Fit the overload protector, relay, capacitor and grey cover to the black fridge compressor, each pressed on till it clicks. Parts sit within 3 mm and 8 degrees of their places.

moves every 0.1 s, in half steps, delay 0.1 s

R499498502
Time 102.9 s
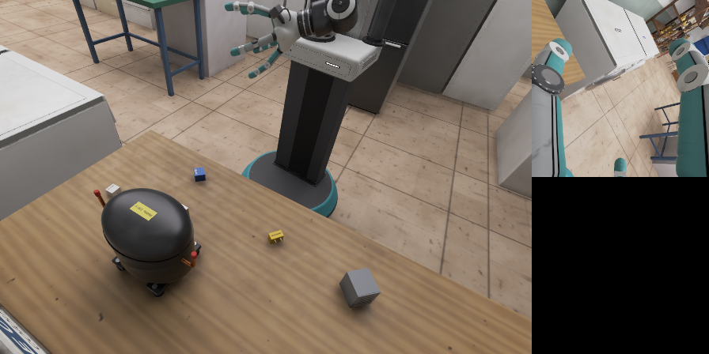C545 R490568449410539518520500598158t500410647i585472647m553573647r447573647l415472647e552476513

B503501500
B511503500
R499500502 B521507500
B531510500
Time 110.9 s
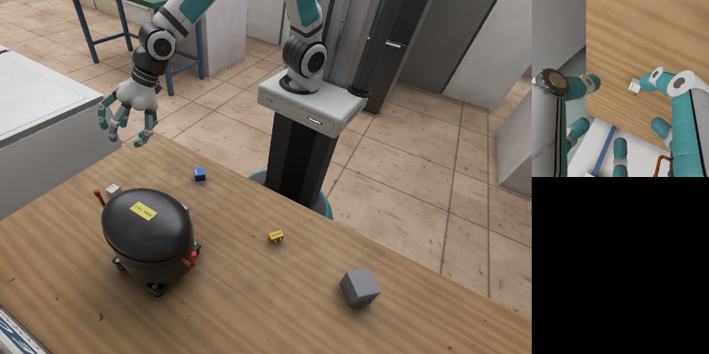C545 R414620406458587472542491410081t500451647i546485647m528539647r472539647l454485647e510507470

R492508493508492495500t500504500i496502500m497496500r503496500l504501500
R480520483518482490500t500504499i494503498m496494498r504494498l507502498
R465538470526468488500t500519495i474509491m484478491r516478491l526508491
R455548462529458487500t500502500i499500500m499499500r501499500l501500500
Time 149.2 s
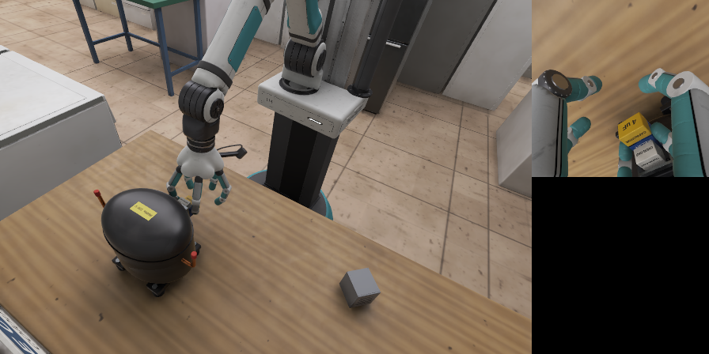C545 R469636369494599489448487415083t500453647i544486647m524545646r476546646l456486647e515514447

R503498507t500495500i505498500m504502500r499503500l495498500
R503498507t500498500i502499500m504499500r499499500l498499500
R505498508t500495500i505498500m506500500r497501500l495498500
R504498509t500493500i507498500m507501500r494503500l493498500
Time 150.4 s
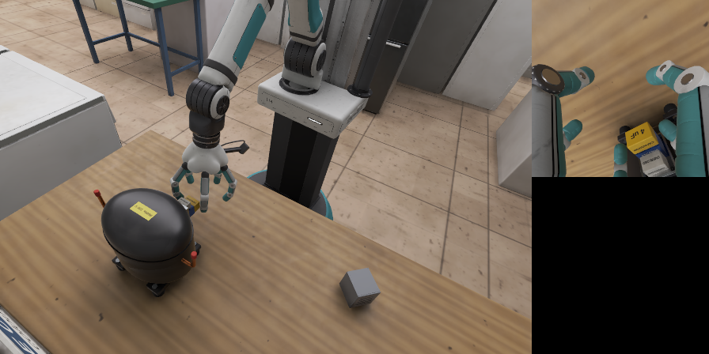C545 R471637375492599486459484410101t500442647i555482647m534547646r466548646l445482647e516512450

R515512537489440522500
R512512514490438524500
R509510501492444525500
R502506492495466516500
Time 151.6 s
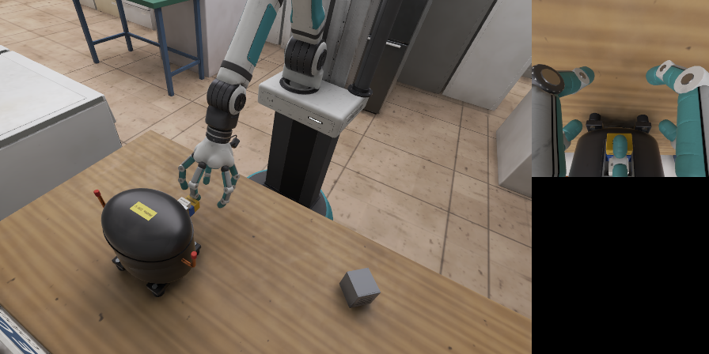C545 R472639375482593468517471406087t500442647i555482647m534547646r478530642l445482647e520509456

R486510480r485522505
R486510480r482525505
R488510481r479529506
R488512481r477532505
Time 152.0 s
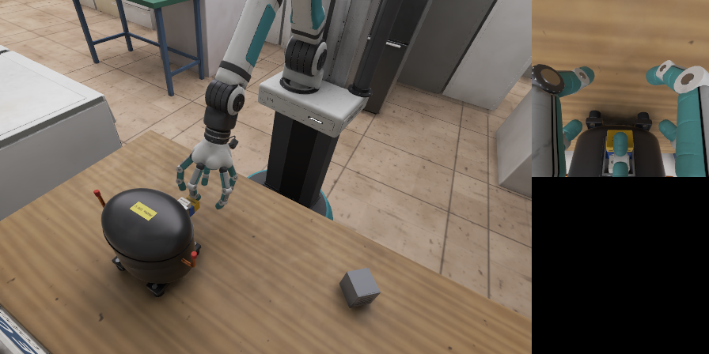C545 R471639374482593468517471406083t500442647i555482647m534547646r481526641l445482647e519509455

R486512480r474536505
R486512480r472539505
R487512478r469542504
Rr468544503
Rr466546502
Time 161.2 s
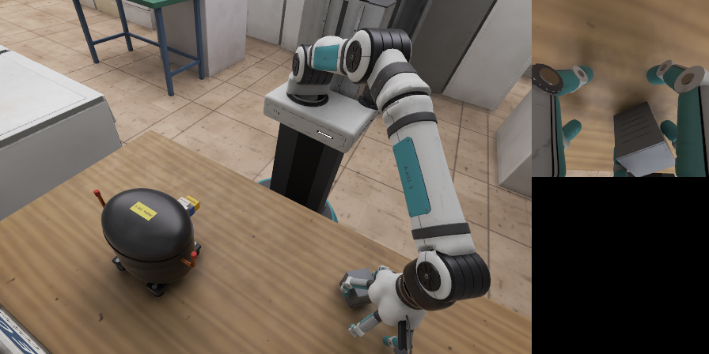C545 R569650307495599515464484592102t500442647i555482647m535548646r465548647l444482647e557550392

Ri497501500
Rt500503499i493503499m495494499r505494499l507502499
R501492503t500506499i490504499m493492499r507491499l509503499
R501472503t500499500i501500500m498500500r502499500l499500500
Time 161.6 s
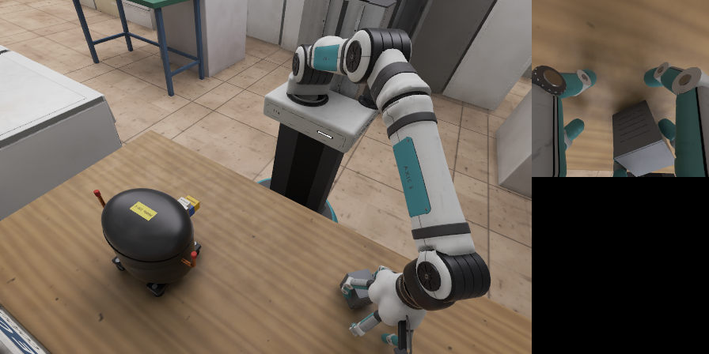C545 R569650307495599515464484592095t500445647i551483646m534544646r466545646l449483647e557550392

R501452503t500498501
R499442502m498504501r502504501
R499440502t500499500m497502501
R498446503m496501501r503501500
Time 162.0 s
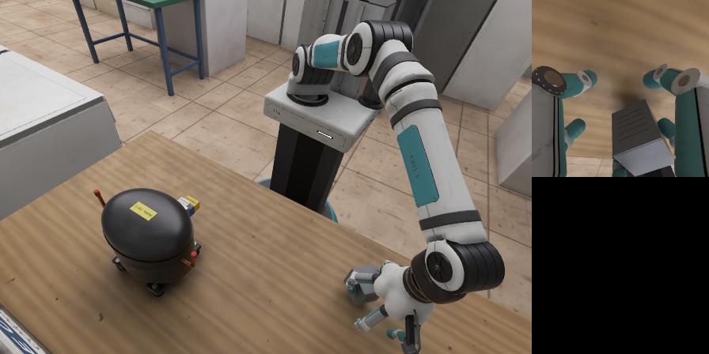C545 R570642307495599515464485592095t500446647i551484646m534544646r466544647l449483647e557546394

R500456504m496500500
R501474503r504500499
Rm496499499
Rr504499499
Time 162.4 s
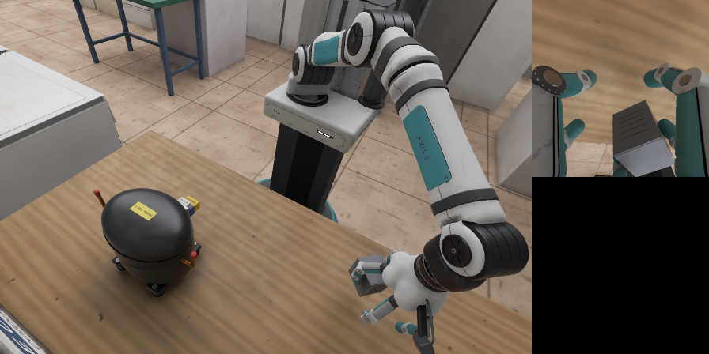C545 R569633307495599514464485592096t500445647i552483646m534545647r466545647l448483647e556543396

Rm495499499r505499500
R498498503t500501500i499500500m497500500r503500500l501500500
R487498513497492498500t500504500i496501500m499500500r504497500l504501500
R473498526490480497500t500505500i495501500r504496500l505502500
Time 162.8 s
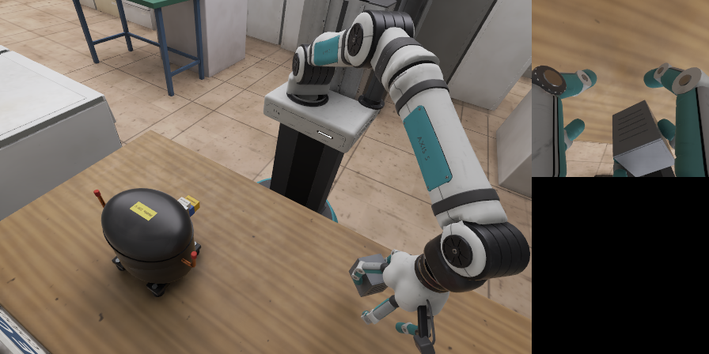C545 R569633307495599515464484592096t500445647i552483646m533545647r466546647l448483647e556543396

R463496534481474496500t500505500i495501500m499500500l505502500
R464496537473474495500t500505500i495502500r504496500l505502500
R465496535465476496500t500505500i495502500m499501500l505502500
R464496537460474497500t500505500i495502500r504497500l505502500
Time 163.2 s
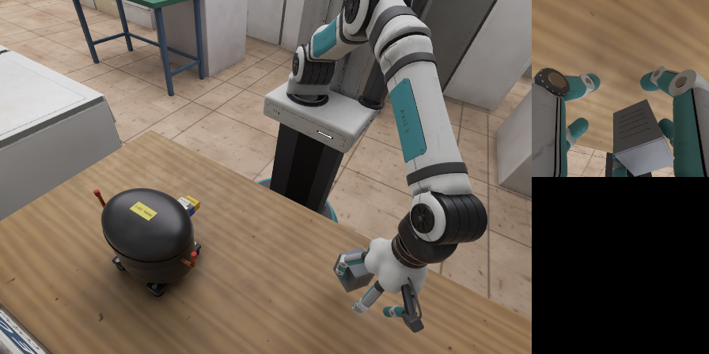C545 R563633313497600501449498586091t500451647i546485647m535545647r467543647l454485647e553529406

R462498540454472499500t500505500i495502500r504497500l505501500
R458498543452470502500t500505500i495501500m499501500r504497500l505501500
R447500554456462511500t500505500i495501500r505497500l505501500
R433500565464454521500t500505500i495501500r505497500l505502500
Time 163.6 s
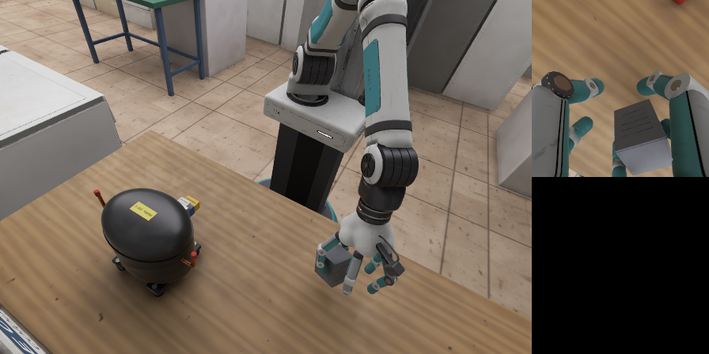C545 R555633320501595468432524569086t500458647i540487647m536547647r469540647l459487647e548514423

R423500571481450528500t500505500i496502500m499501500r505496500l505502500
R420500571497450533500t500505500i496502500r505496499l505502500
R420498571506450536500t500505500i496502500m499501500r505496499l505502500
R420498571508448537500t500505500i495501500m499501500r505496499l505502500
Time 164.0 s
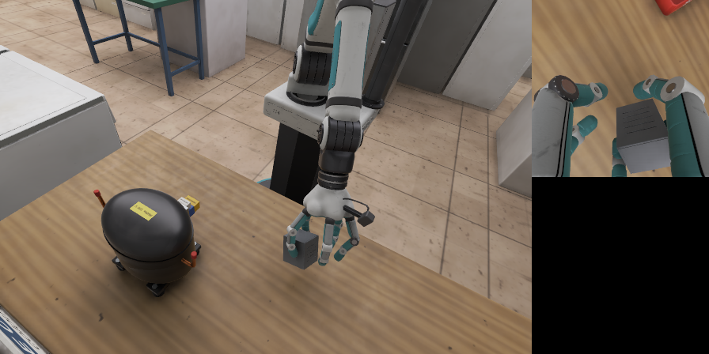C545 R539633334499588453408518535080t500464647i535489646m538549647r471536647l465489647e543507437

R418498572508448537500t500505500i495501500r505497500l505502500
R418498572511448537500t500505500i495501500m499501500r505497500l505501500
R419500573511448537500t500505500i495502500m499501500r505497500l505501500
R420500571512448535500t500505500i495502500r505496500l505502500
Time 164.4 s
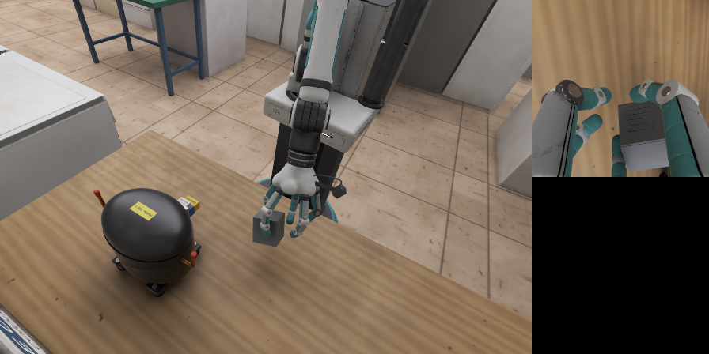C545 R521633350492589456401490497075t500471647i530490647m539551647r473533647l471491647e539504447

R419498570514448536500t500505500i495502500m499501500r505496500l505502500
R419498570516448535500t500505500i495502500r506496500l505502500
R420498569522450529500t500505500i495502500m498501500r506496499l505502500
R424498566528452524500t500505500i495502500m498501500r506496499l505502500
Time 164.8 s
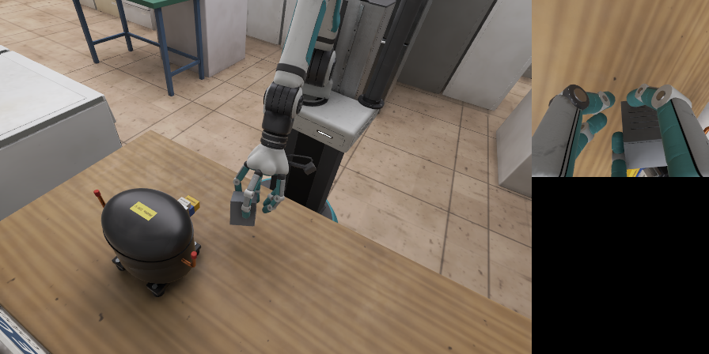C545 R504633365485590460415468458069t500477647i524492647m541553647r477528647l477493647e538502455

R427498561535452511500t500505500i495502500m498501500r506496499l506502500
R430498556541452501500t500505500i495502500m498501500r505496500l506501500
R431498550538454495500t500505500i495502500r505497500l506502500
R434498540526458495500t500506500i494501500m498500501r505497500l506502500
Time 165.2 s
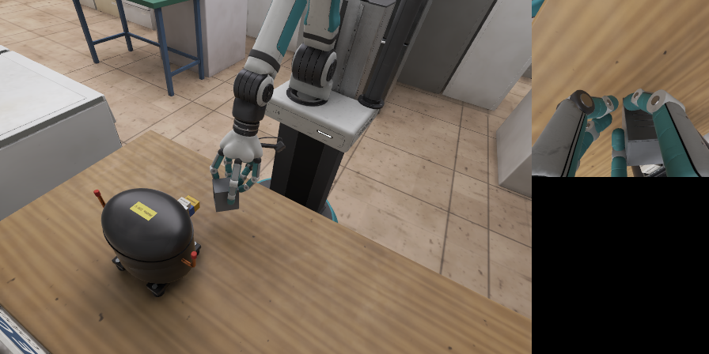C545 R486633380490598481444478420061t500484647i517495647m542555646r481523647l484495647e532503454

R443500522516468496500t500506499i494501499m499500500r505496499l506502499
R459500494508482498500t500506499i494502499m499500500r505496499l506502499
R470500473t500505500i495502500m499501500r505496500l506502500
R477500468t500505500i495502500r504497500l507501501
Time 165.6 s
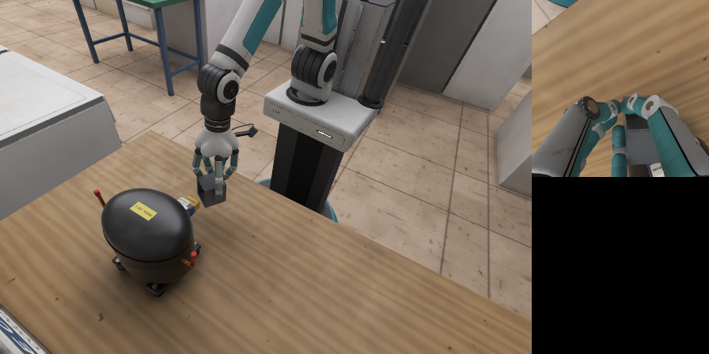C545 R476634383496599489460489409054t500489647i512496647m542556647r484519647l489497647e527505450

R483500474499500502500t500506499i493502500r504496500l508501501
Rt500505499i491502501r505496500
R498496499r505496499
Rr505495499
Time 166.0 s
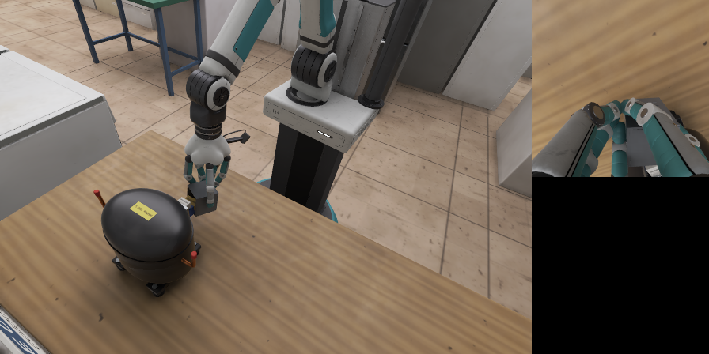C545 R472634378496599490460489409050t500491649i511498651m542557647r488515647l491500651e524506446

Rm499500500r505495499
Rr505495499
Rm499500500r505494499l505500498
Ri495500498r506494498
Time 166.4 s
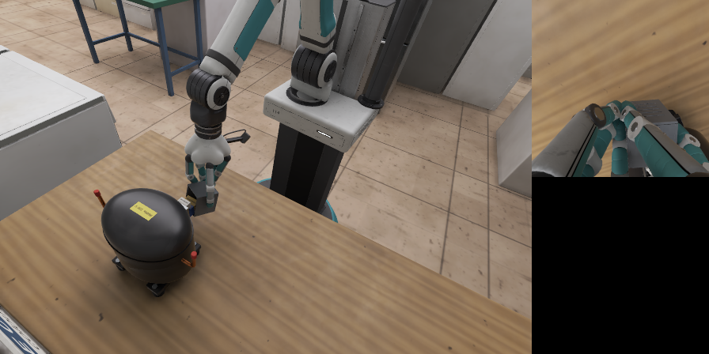C545 R472634378495599490460489409048t500491649i509500651m542558647r490512648l492500651e524506446

Rt500504497m499500500r506493498
Rm500499500r507491500
Rt500506496i491501496m497496500r506491497l508502496
Rt500507496i490502496m496495501r505492493l509503496
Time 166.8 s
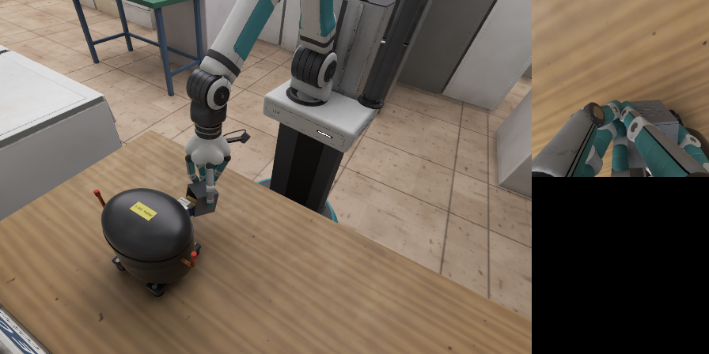C545 R472634378495599489460488409048t500491649i508500651m543558646r492511651l492499651e524506446

Rr505492492
Rl508503496
Rl508503496
hold
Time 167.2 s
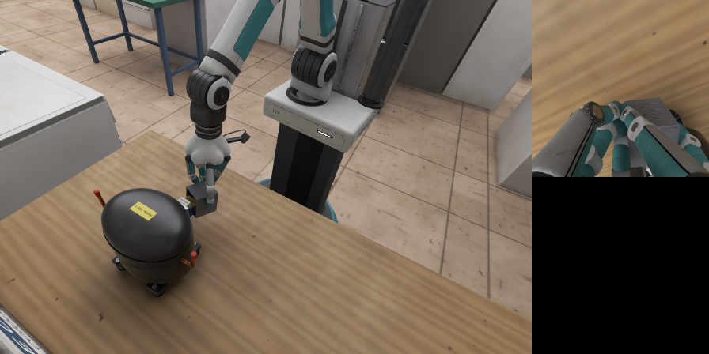C545 R472634378495599489460488409047t500492648i507501650m543558647r493511649l492500651e524506446

Rt500505497l508504496
Rt500505496
Ri492501496
Rr506492495l507504496
Rt500505497
hold
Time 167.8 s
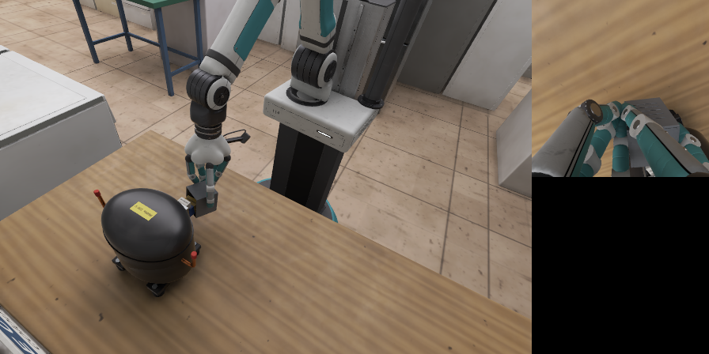C545 R472634378495599489460488409047t500491647i507501650m543558647r493511649l492500651e524506446

Ri492502496r507492494l506504496
Rt500504497
hold
Rr507492495l505504496
hold
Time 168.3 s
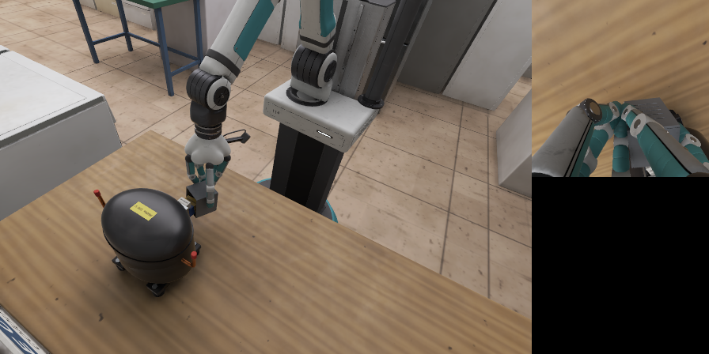C545 R472634378495599489460488409047t500491646i507502650m543558647r493511649l492500650e524506446

Rr508492495l505504497
hold
Rl505504497
hold
Ri493502497r508492495l504504497
Rt500503498r509492495
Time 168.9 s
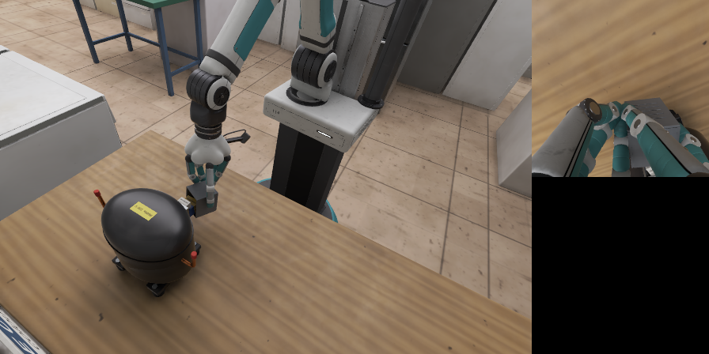C545 R472634378495599489460488409047t500491646i507502650m543558647r494511649l492499650e524506446

hold
Rt500503497
Rr509492494l504504497
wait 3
Rr510492494
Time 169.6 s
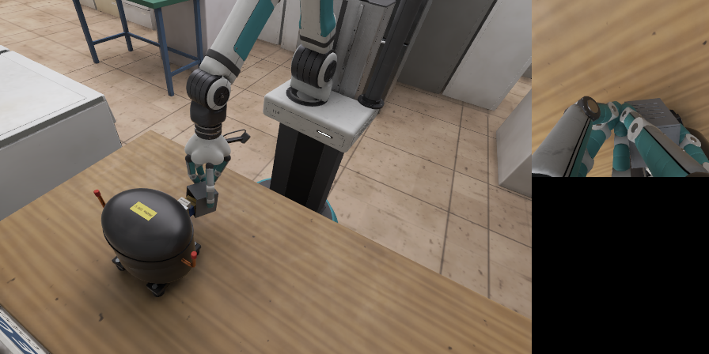C545 R472634378495599489460488409047t500491645i507502650m543558647r494511650l491499649e524506446

hold
hold
hold
Rr510492494
hold
Ri492501496r511492494
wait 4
